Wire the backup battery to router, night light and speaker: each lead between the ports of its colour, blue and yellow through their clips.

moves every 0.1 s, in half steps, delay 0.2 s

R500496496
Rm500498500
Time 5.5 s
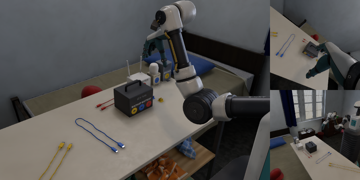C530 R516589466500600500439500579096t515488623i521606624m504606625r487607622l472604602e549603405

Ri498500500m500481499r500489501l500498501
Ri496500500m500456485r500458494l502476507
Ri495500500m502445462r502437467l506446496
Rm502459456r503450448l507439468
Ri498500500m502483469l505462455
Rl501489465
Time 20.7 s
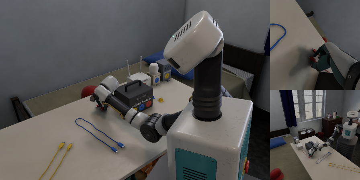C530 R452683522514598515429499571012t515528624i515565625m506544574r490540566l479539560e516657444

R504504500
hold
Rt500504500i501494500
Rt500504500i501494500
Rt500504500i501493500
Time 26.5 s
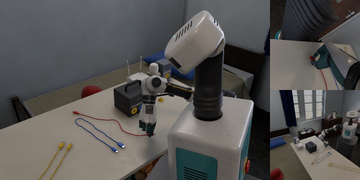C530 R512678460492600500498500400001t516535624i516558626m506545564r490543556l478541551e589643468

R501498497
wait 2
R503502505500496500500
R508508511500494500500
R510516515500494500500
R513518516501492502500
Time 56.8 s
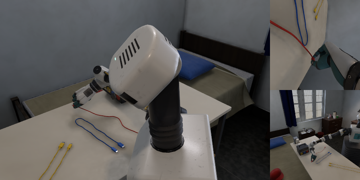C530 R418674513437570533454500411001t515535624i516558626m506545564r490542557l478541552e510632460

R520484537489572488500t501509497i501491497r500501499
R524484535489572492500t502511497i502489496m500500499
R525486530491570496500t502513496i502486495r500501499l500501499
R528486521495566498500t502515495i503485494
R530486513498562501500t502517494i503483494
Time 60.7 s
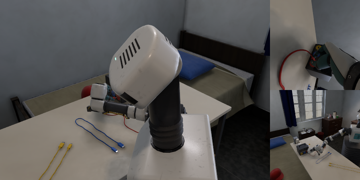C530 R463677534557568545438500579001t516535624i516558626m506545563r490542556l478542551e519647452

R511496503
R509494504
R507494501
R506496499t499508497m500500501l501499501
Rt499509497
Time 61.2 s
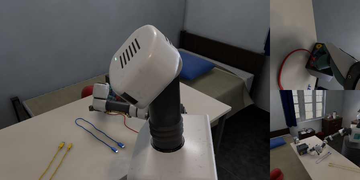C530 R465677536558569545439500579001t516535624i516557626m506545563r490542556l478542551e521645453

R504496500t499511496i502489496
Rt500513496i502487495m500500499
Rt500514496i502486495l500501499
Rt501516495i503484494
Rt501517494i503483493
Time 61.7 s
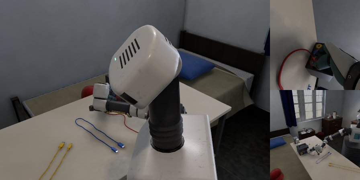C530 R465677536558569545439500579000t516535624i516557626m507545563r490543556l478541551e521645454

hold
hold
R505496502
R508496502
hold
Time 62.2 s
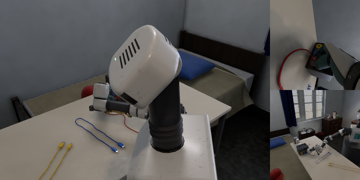C530 R465677536558569545439500579000t516536624i516557626m507545563r490543556l478542551e521645454

hold
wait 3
Rt501525490i505475489
Rt501529486i506470485
hold
Rt501529486
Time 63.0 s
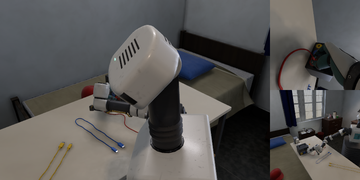C530 R465677536557569545439500579000t516536624i516557626m507545563r490543556l478542551e522645454

Ri506469484r500501500
hold
hold
R507498501
R510498501
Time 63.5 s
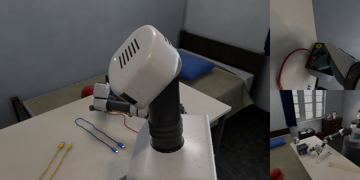C530 R465677536557569545439500579000t516537624i516557626m507545563r490543556l478542551e522645454

R513498502
R514498504
R514498504
R513498502
hold
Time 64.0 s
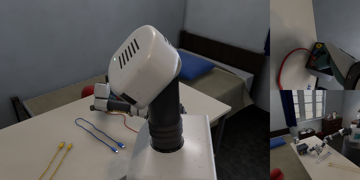C530 R466677537557569545439500579000t516537624i516557626m507545563r490543556l478542551e523644454

R510498501
hold
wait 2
R511498503t501529486i506467482
R514500504t501530486
R515500506
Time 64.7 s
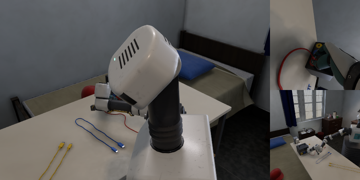C530 R467677537557569545439500579000t516537624i516557626m507545563r490543556l478542551e524643455

R516498505
R516498505
R517500507
hold
hold
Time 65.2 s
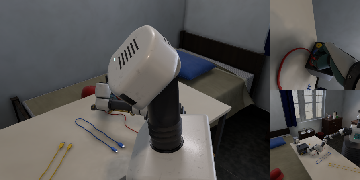C530 R467677537557569545438500579000t516537624i517557626m507545563r490543556l478542551e524642455

R516500505
hold
hold
R519500506t501531485i506466481
R520500507
Rt503532484
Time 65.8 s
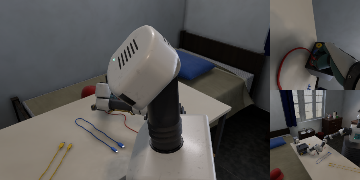C530 R467677537557569545438500579000t516537624i517557626m507545563r490543556l478542551e525642455

R520502507
hold
hold
hold
Rt502535481i507462477
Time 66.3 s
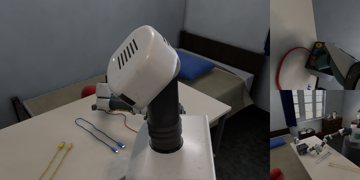C530 R467677537556569545438499579000t518538623i517558626m507545563r490543556l478542551e525641456

Rt502536480i507461476
hold
Ri508461476
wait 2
R519500506
R522500506
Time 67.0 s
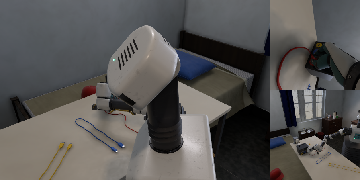C530 R468677537556569545438499579000t519538623i516558626m507545563r490543556l478542551e525641456

R524500507
R524500507
hold
hold
hold
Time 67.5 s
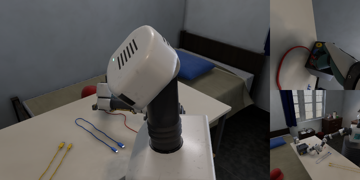C530 R468677538556569545438500578000t520539623i516559626m507545563r490543556l478542551e526640456

hold
hold
R523500508
R525498509
hold
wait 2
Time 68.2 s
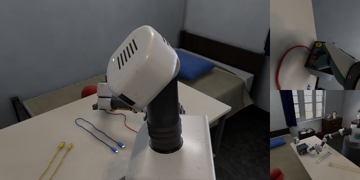C530 R468677538556569545438499578000t521540623i516559626m507545563r490543556l478542551e527639457

R522502506
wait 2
R524502507
R525502509
R525502509
R525502509
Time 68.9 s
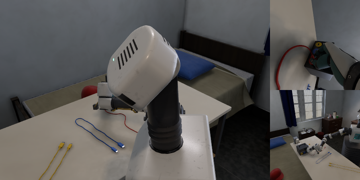C530 R469677538556569545438499578000t522540622i516559626m507545563r490543556l478542551e528638457

hold
hold
hold
R525504509t498535480i509459474
hold
R528504510t498535480
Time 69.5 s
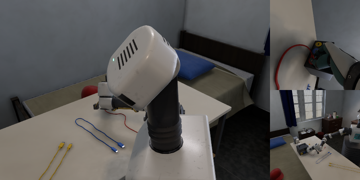C530 R469677538556569545437499578000t523540622i516559626m507545563r490543556l478542551e528637457

R529504511
hold
hold
hold
hold
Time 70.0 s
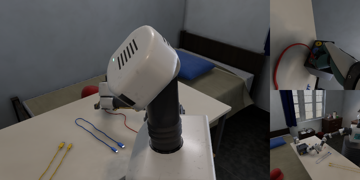C530 R470677539556569546437499578000t524539623i516558625m507545563r490543556l478542551e529636458

hold
R518502504
R513502500
R507502496
R503502494
hold
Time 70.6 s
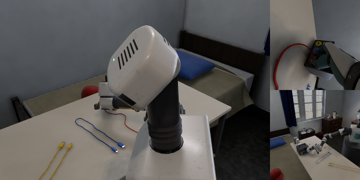C530 R470677539556569546437499578000t524539623i516558625m507545563r490543556l478542551e529637457

R506502494
hold
hold
hold
R503500494
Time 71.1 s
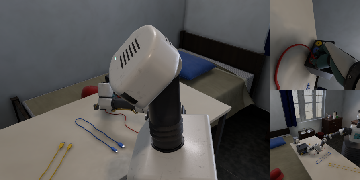C530 R470677538557568545438499579000t523540623i516559625m507545563r490543556l478542551e527639457

Rt499527486i507467483
R501500493t499510496i502488496
Rt500499500i500501500
Rt500497500i499503500
R502500495t501495500i500504500
Rt497491500i500505499m500499505r500498503l500498503
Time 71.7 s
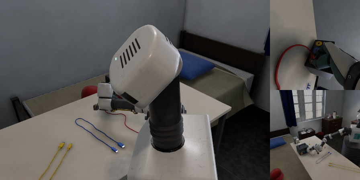C530 R470677538558568545439500579000t522539623i515561626m507545563r490543556l478542551e527640456

Rt495492501i500505499m500499504r500499503
Rt494495501i500501499m500499508r500498506l501498506
R501494497t496498501i500499500r500499504l501499503
R500488496t497499501m500501504
R496480493m500500502r500500502l500500502
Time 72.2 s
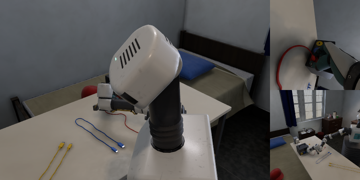C530 R470678538558568545439500579011t518529624i515567625m507543568r490542560l478540554e526640456

R489468488t499500500m500500502r500500502l500500503
R482460485m500500502r500500502l500500502
R481458483m500500502r500500502l500500502
R484466484
R490478490l501500501
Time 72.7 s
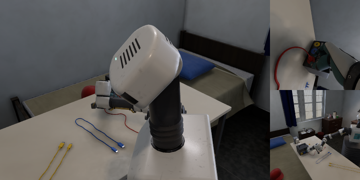C530 R467673536558569545439500579011t515528624i515566625m507543573r490541564l478539558e526639457

Rr500499501
hold
hold
R492498486501506502500t500496500i500503500
R479500470497516504500
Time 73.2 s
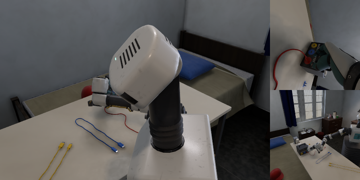C530 R465669534558568544439500579011t515528624i515566625m507543574r490540566l479539560e524639457

R460504447495528507500t500497500
R441504430496538509500
R433506418495542512500
R435506419495542512500
R452502437498534508500
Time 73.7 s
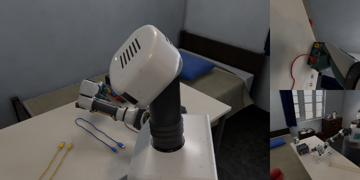C530 R456670522562573529458500591016t515525624i515569625m507543574r490540566l479539560e508651448

R471500459498522505500
R487498480499512503500
hold
hold
hold
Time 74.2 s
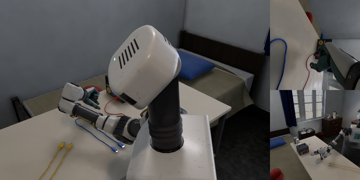C530 R446672510562577514478500598016t515525624i515569625m507543574r490540566l479539560e487655438

B501502498
B503508491
B507517482
B511527473
B514535464
B517542455
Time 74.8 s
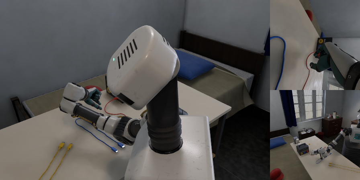C530 R450672509562577512481500598016t515525624i515569625m507543574r490540566l479539560e487655435

B521549448
B523553444
B525557439
B526559437
R502498499 B527561434
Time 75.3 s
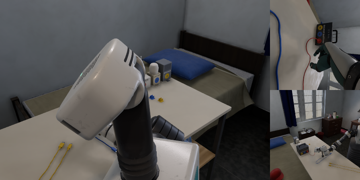C530 R465672497563577501499500600016t515525624i515569625m507543574r490540566l479539560e490655418

B527562434
B527562434
B526557439
B524554442
B521549447
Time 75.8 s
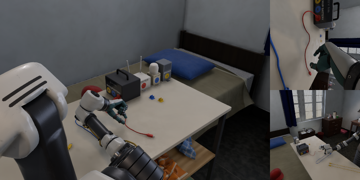C530 R483672477562577485523500597016t515525624i515569625m507543574r490540566l479539560e488655395

B518544453
B516537461
B512529470
B508521478
B504511487
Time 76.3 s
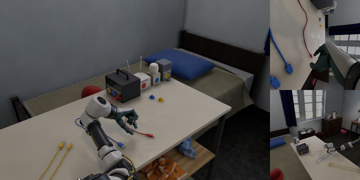C530 R494672459558577474542500591016t515525624i515569625m507543574r490540566l479539560e483655378

hold
hold
hold
hold
hold
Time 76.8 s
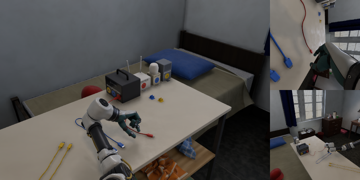C530 R497672455556577471546500589016t515525624i515569625m507543574r490540566l479539560e482655374

hold
hold
hold
hold
hold
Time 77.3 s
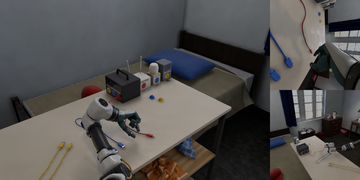C530 R496672455556577471546500589016t515525624i515569625m507543574r490540566l479539560e481655374

R481498494501508502500
R461500492503516505500
R432504489507528508500
R417504486507536508500
R423502488507532508500
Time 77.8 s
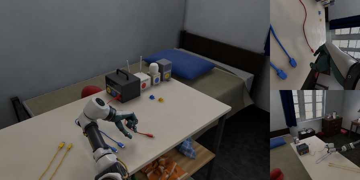C530 R491672454552579468552500585016t515525624i515569625m507543574r490540566l479539560e477655375

R444500489506522506500
R475500491502512504500
R493498495
hold
hold
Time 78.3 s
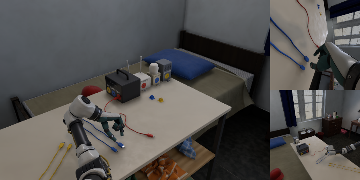C530 R477674451541583461569500573016t515525624i515569625m507543574r490540566l479539560e462651377

hold
R499504498498500496500t500501500i500499500
R499514498496500493500
R499526498492500490500
R500534500489500488500
R500532500491500491500
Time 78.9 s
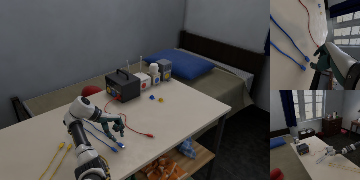C530 R477676452542581460569500573015t515525624i515568625m507543574r490540566l479539560e461651377

R501524497494500494500
R502514495
R502508495
hold
hold
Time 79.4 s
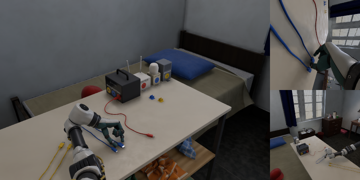C530 R477683452548575455569500572015t515526624i515568625m507543574r490540566l479539560e457649378

hold
Rt501505500i500496500
hold
Ri500496500
Rt500505500i500495500
Ri500495500
Rt501505500i501495500
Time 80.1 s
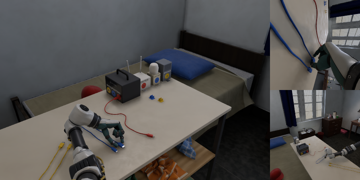C530 R477684452548575455569500572010t515529624i515565625m507543574r490540566l479539560e457649378

Rt501505500i501494500
Rt501503499i501495499
Rt501509497i502489496m500500498r500501498l500500498
Rt502515494i503483493m500500497r500500497
Rt502517494i503483493m500500497r500500497l501500497
